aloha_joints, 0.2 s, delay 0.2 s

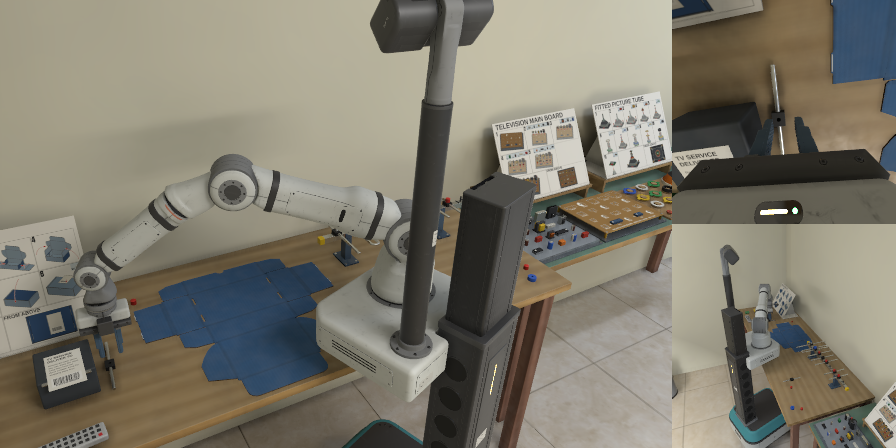R joints -49 65 63 0 52 73, 512 523 48, 0 0 -100, -40 -92 0, 30. Torso joints 548. Base. Camera -576 969 1003, 57 -65 -49, -74 -67 2
[-0.857, 1.135, 1.107, 0.002, 0.899, 1.267, 0.27, 0.548, 0.000, 0.000, 0.000]

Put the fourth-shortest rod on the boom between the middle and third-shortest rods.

[-0.867, 1.212, 1.035, 0.002, 0.896, 1.277, 0.27, 0.548, 0.000, 0.000, 0.000]
